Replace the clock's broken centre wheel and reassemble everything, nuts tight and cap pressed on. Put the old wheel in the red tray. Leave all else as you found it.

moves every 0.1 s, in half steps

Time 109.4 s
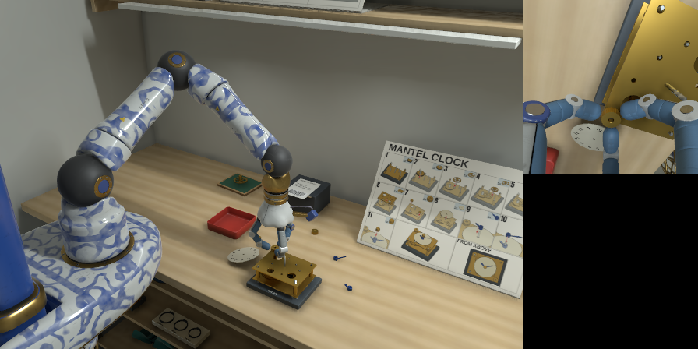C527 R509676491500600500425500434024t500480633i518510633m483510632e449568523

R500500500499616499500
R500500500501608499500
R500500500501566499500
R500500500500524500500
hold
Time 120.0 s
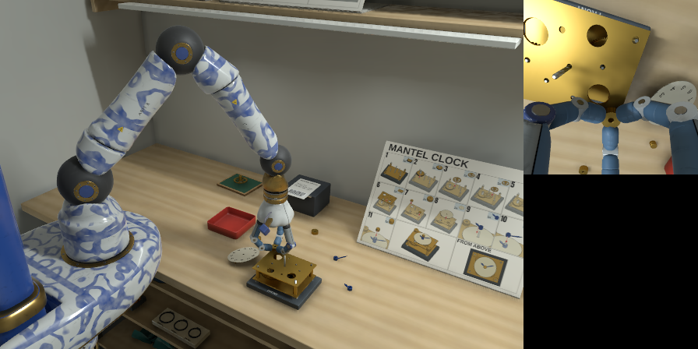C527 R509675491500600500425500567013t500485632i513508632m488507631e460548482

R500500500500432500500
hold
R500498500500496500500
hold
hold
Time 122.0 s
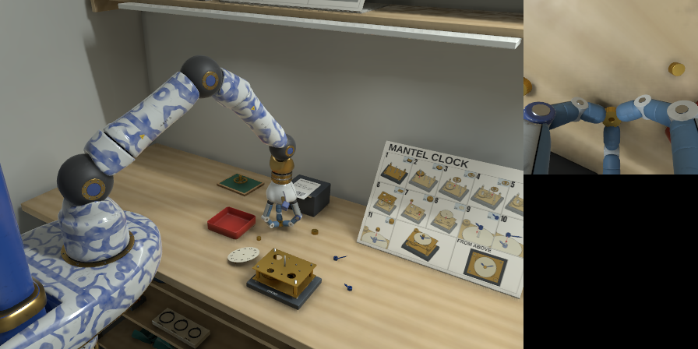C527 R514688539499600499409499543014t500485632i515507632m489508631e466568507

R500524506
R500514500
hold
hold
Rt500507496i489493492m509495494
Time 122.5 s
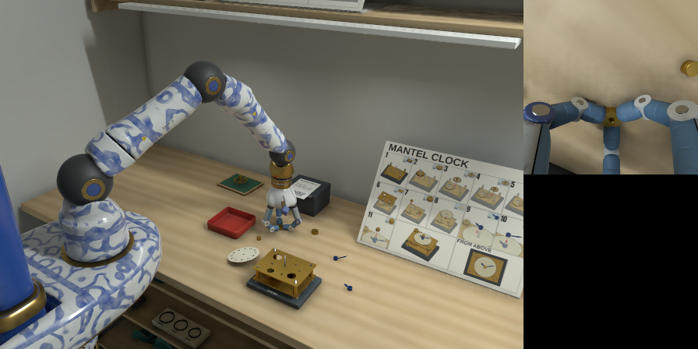C527 R514692540499600500409499542014t500485631i515507631m489508631e467571508

Rt500502499i496497498m503498498
Rt500499500i501500500m500501500
Rt500498500i501501500m499501500
Rt500498500i502501500m499501500
Rt500498500i502501500m498501500
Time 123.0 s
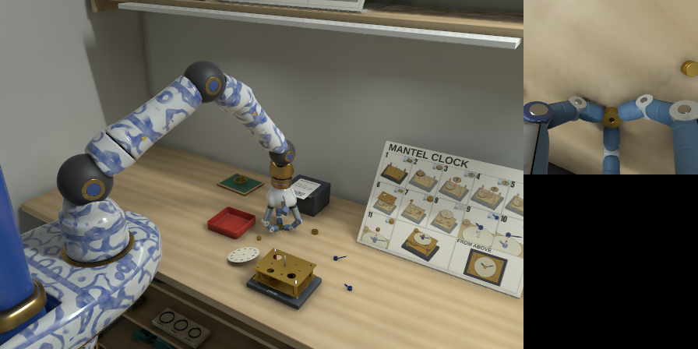C527 R514692540499600500409499542017t500484632i516508632m487508631e467571508

Rt500494500i505503500m494503500
Rt500487501i510507500m488506500
Rt500486501i511508502m487507501
Rt500487501
Rt500491501
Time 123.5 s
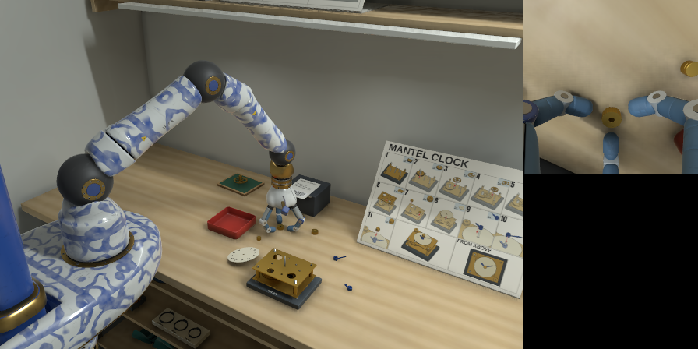C527 R514692540499600500409499542045t500469632i526515632m474515632e467571508

Rt500494501i504503502
hold
Rt500499501i504503503
R500498500
R500480497t500501500
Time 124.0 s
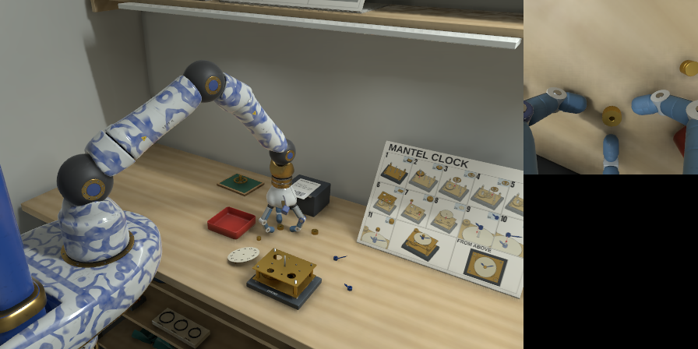C527 R514691540499600499409499542052t500464633i529517634m473516632e467570507

R498460490500504500500t500503499i504502502
R493446465500516500500t500504499i499499498
R488442435500528500500i497498498
R486448417500534500500i497498498
R485454410500538500500
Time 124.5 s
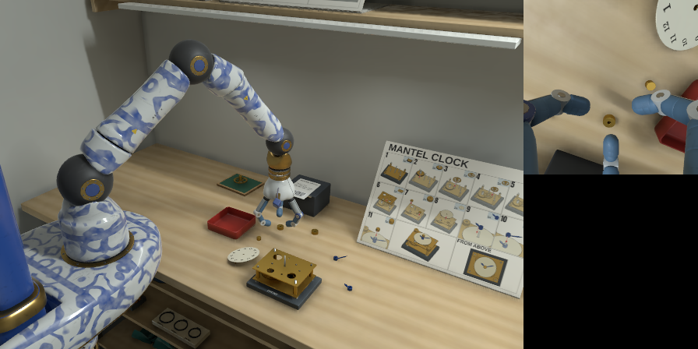C527 R512679528500600500418500558049t500468632i529517633m473516632e462558500

R485460410499538501500
R485466410499538501500e474460466
R485470410499538501500
R484472411499538501500
R485474410500540500500
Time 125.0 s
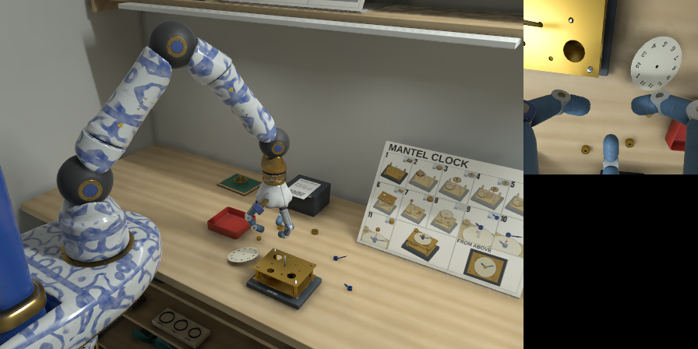C527 R508669503500600500444500583048t500468632i528516633m473516632e455546489

R486478411500538500500
R486482411499538501500
R486490417499536501500
R488502435499528501500
R493510456499518501500
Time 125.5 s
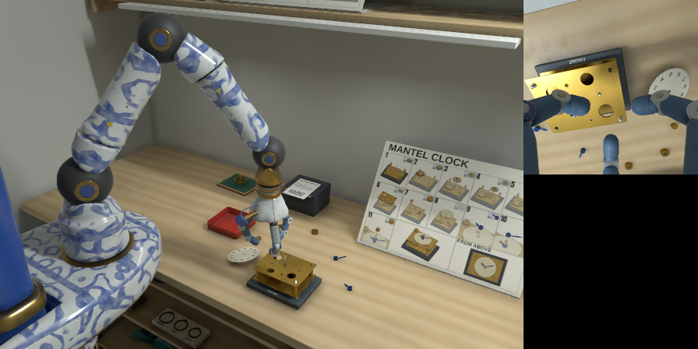C527 R505666480500600500476500597048t500468632i528516633m473516632e452541480

R496508476500510500500
hold
hold
hold
R501514501
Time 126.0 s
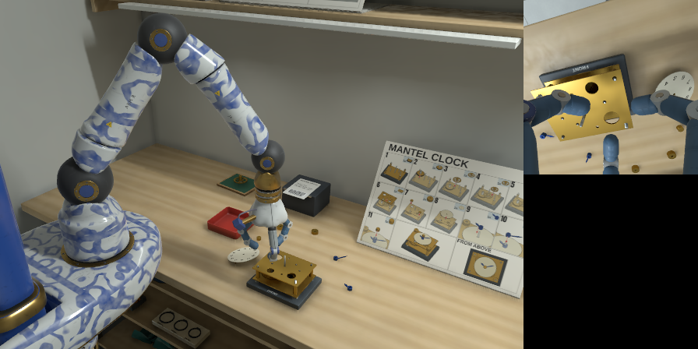C527 R504667478500600501478500598048t500468632i528516633m473516632e452541479

R500528500
R500534500
R500532500
R499530501
R500528500
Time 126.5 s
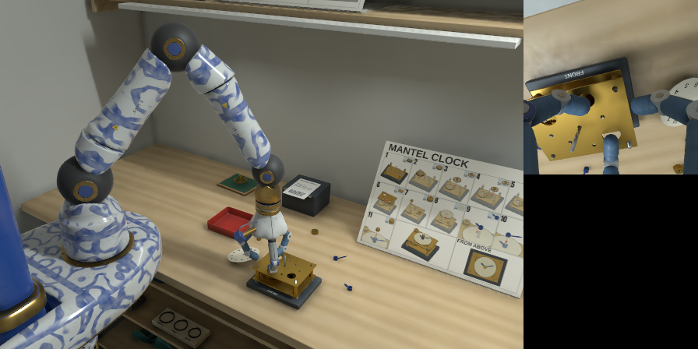C527 R504676479500600500478500598048t500468632i528516633m473516632e458545479

R500518500
hold
hold
Rt500504501i495497499m504497500
Rt500510501i490494499m509494500
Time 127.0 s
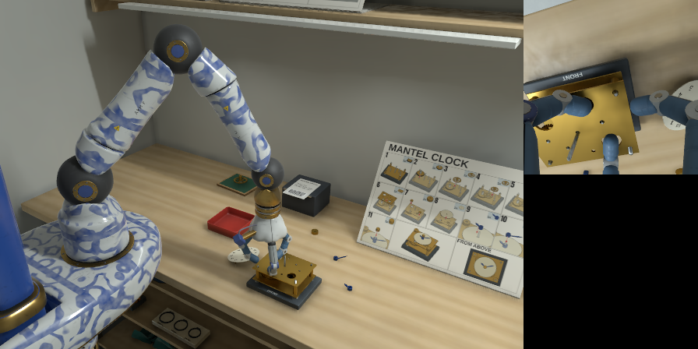C527 R504678478500600500478500598043t500471632i526515633m474515632e459547480

Rt500510501i490494500m510494500
Rt500501500i499500500m504498500
Rt500504497i496497496m504497496
Rt500504497
Rm504498497
Ri497497499
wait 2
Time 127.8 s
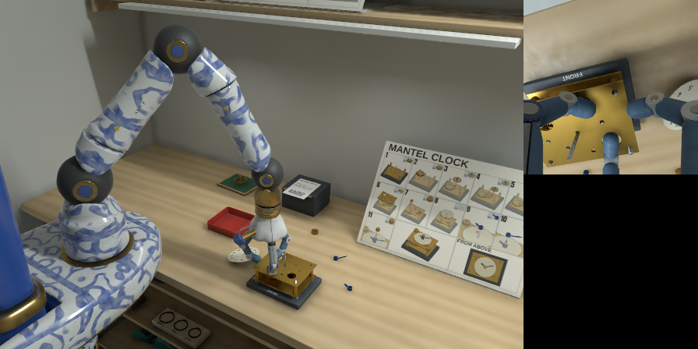C527 R504677478500600500479500598037t500474632i523514632m477514632e459547479

R500494500
R500486500
R500478500
R500474500
R500466500
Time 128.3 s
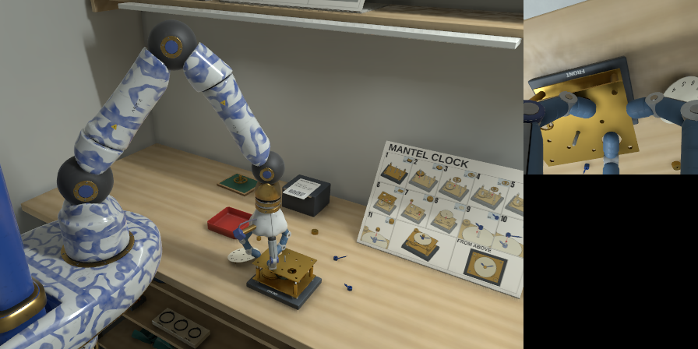C527 R504673478500600501478499598037t500474633i523514632m477514632e457545479

R500460500m503497498
R500458500
R501460507
R512472534e486496523
R522488563e500510540
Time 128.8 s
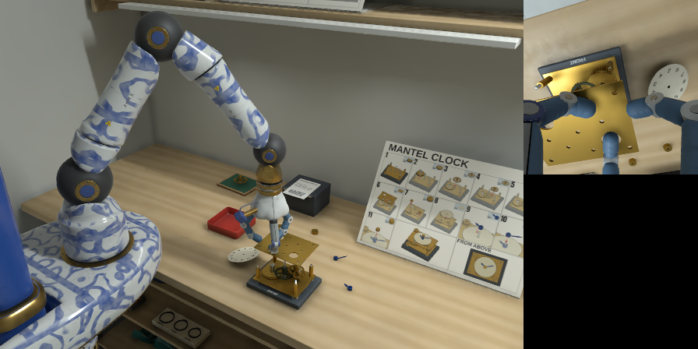C527 R506664483500600501478499598037t500474633i523513632m477513632e451541480

R528514586i497498499e517524545
R528534592
R529548590
R526558587
R523568576
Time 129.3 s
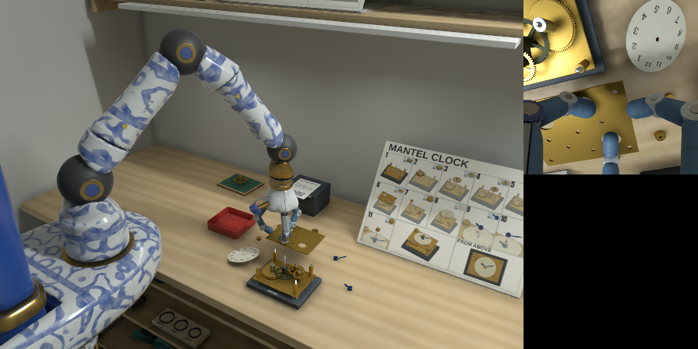C527 R513676507499600500478500598037t500474633i523514632m477513632e458551493

R520574565
R513564544
R507552521
R503540506
R500528500
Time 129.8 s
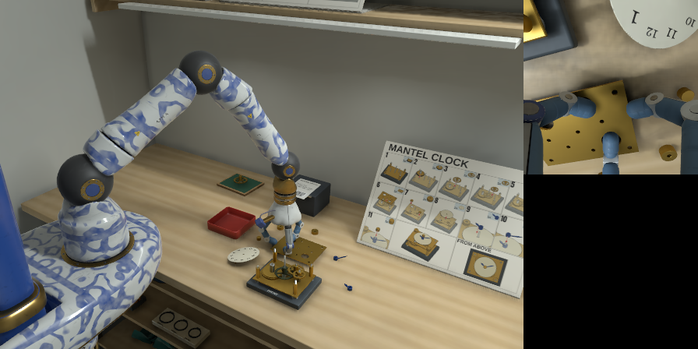C527 R515691515499600500478500598037t500474633i523514632m477513632e466564501

R500514500
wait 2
Rt500502499i499499500m502499499
Rt500500501i499500500m501500500
Rt500499500i501500500m499501500
Rt500498500i502501500m498501500
Rt500497500i503501500m497502500
Rt500496500i503502500m496502500
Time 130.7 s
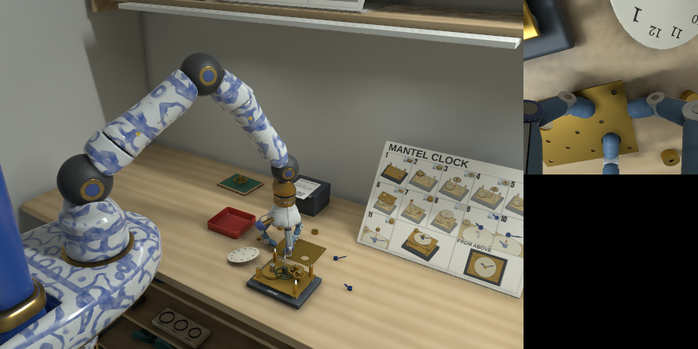C527 R515692515500600500478500598039t500473632i524514632m476514632e467565501

Rt500491504i507504505m493504505
Rt500490505i508505507m492504506
Rt500491504i509505507m492504506
R499506499t500493502i508504506m493504505
R499502499i508504505m493503504
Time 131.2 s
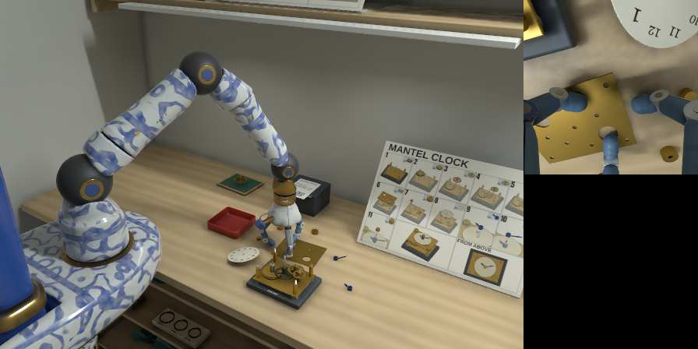C527 R515691515500600501478499598052t500464636i528517635m471517636e467564501

R497490500t500498500i509504505
R499486501t500502499m494503502
R500490500t500504500i503502500m499501500
Ri496498497m504498498
Ri495497496m505498497
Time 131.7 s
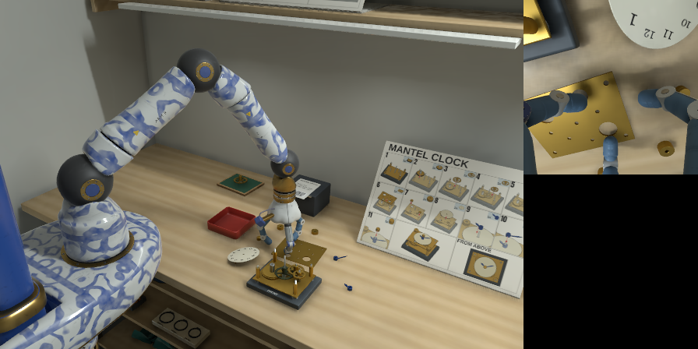C527 R515689515500600500478500598062t500464636i536520640m465520639e466562501

Ri496498497m504498498
R500490497t500504497i495497495m505497495
R503474489500498500500t500510496i494497496m505497496
R505456472500494500500
R508444452499490501500t500505499i496498499m504498499
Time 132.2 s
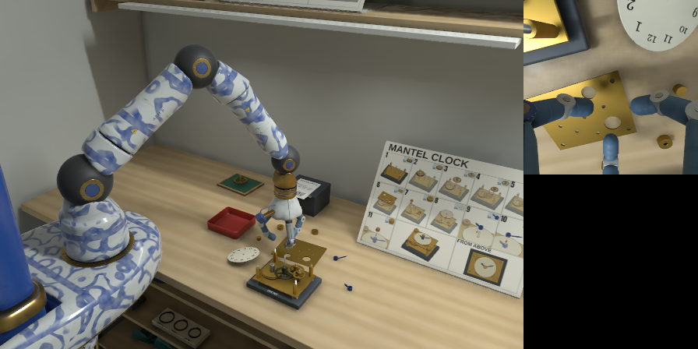C527 R516683512500600501476500597043t500473633i527516633m473516633e464559498

R509442436499488501500t500496500i496497500m505497500
R511444429500486500500t500496500i496498500e484464459
R512446422500484500500t500499500i497498500
R513450418499482501500t500504499i499499499m501499499
R515458414499482501500t500507498i496498497m504498497
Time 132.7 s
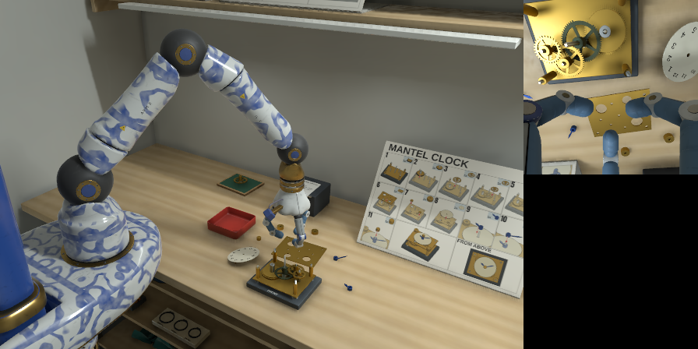C527 R519670495500600501465500593037t500471633i522513633m478513633e461549485

R515466411499482501500t500501499i498499499m501499499
R515488414499482501500t500502499i495497498m505497498
R513516424500484500500t500499502i502501502m498501502
R511534446499488499500t500500501
R505540472t500499501
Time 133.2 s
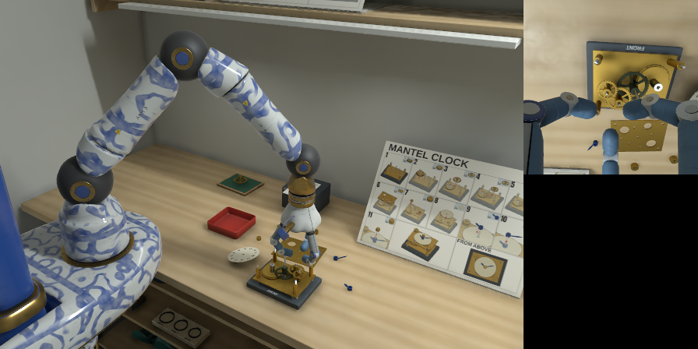C527 R523668472500600500449500586032t500475632i521512632m479512632e464549474

R501530490
R499514499500500500500
hold
hold
R501500501
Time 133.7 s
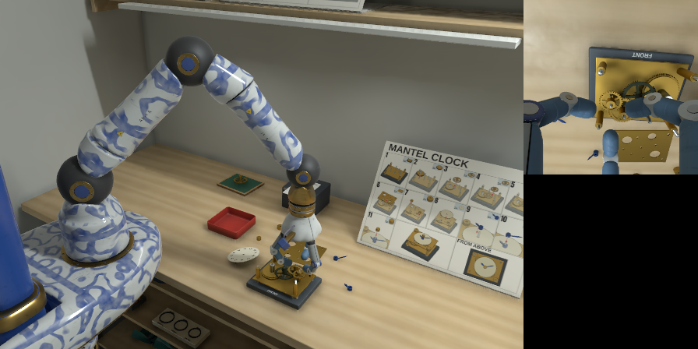C527 R523672471500600500449500586035t500475633i522513633m478512633e466551474

R500510500
R500526500
R500536500
R501536501
R500528500
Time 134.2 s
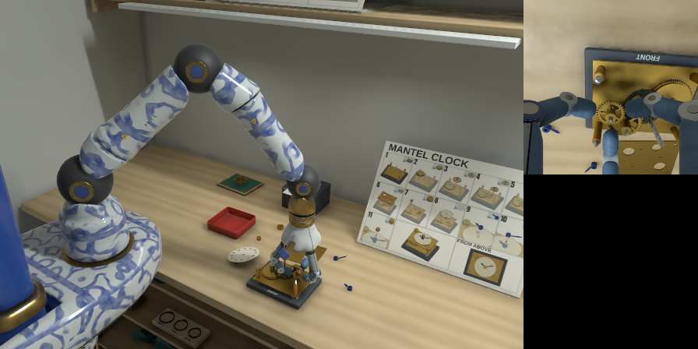C527 R524680471500600500449500586035t500475633i522513633m478512633e470555474

hold
hold
hold
Rt500504500i497498500m503499500
Rt500510500i492496500m508496500
Rt500502500i499499499m501499499
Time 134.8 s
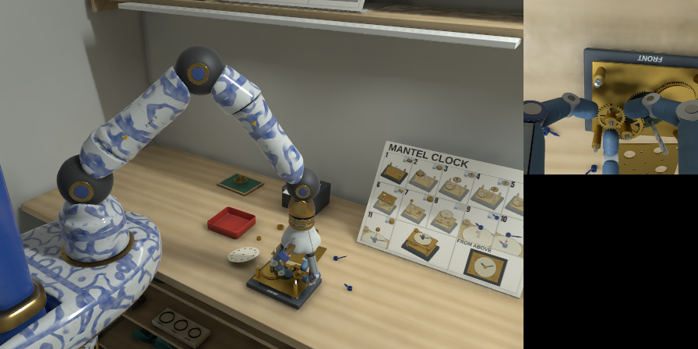C527 R524680471500600500449500586028t500479633i519511633m481511633e470556474

Rt500503498i496498497m504497497
Ri496498497m503498497
Rt500503499i495497498m504498498
Ri497498499
R500502500
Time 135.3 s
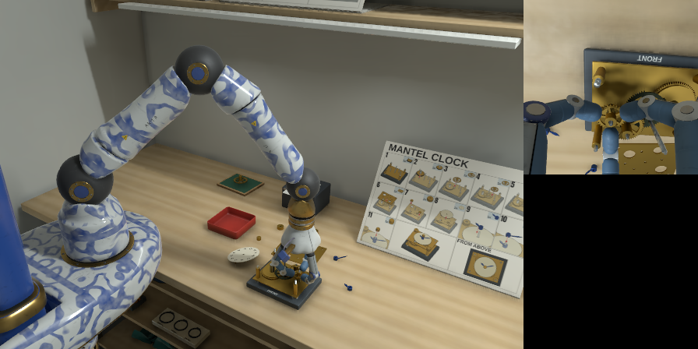C527 R524680471500600500449500586022t500481632i517510631m484509631e470556474

hold
R500500500
R500494500
R500484500
R500468500t500502499
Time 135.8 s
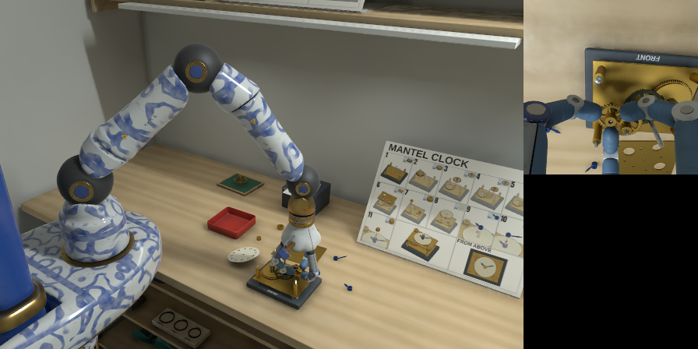C527 R523678471500600500449500586022t500481632i517510631m484509631e469555474

R500456500
R500450500
R504450499
R523450488499502501500
R544458476499504501500
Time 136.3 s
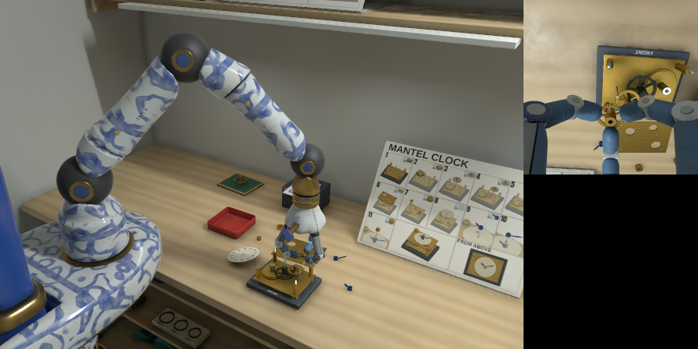C527 R527665469500600500450500586022t500481632i517510631m484509631e464549473

R562500465500506500500
R569546461499506499500e558560492
R563572467499504499500
R551580474499504499500
R532574481
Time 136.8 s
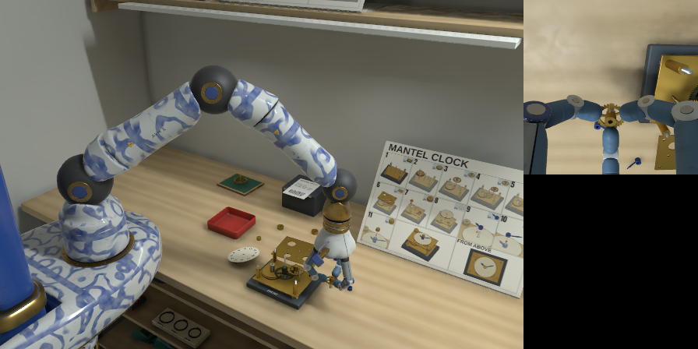C527 R543679461499600499454501589022t500481632i517510631m484509631e477564470

R517558491
R506542497m502498499
R501530499
R500516500t500502498
hold
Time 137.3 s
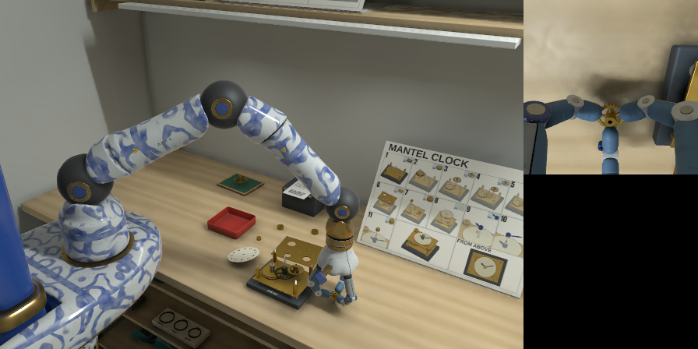C527 R544687460500600499454501589022t500481632i516510631m484509631e482572469

Rm502499499
R500500500
Rt500501499i499499499
Rt500501500i499500500m501500500
Rt500499500i501500500m499500500
Rt500498500i501501500m499501500
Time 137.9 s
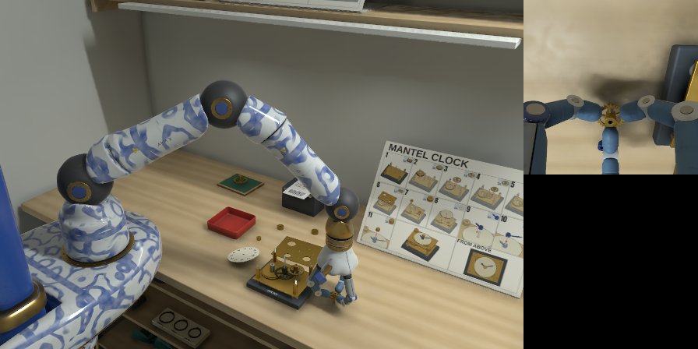C527 R544687460501600499454501589022t500481632i516510631m484509631e482572469

Rt500497500i502501500m498501500
Rt500496500i503502500m497502500
Rt500496501i504502501m496502501
Rm496502501
hold
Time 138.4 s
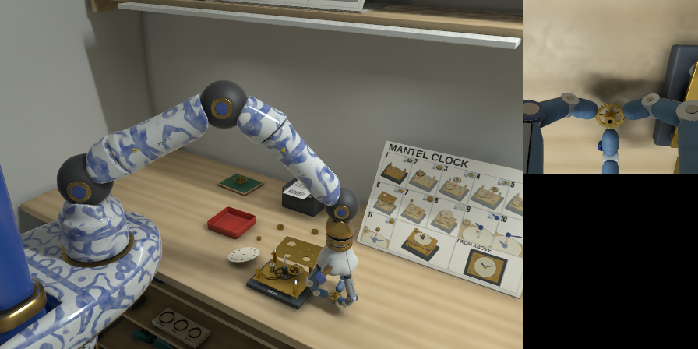C527 R544687460501600499454501589032t500476632i520512632m479511632e482572469

hold
R500498500i501501500
R500490500m500501500
R500482500
R499478501
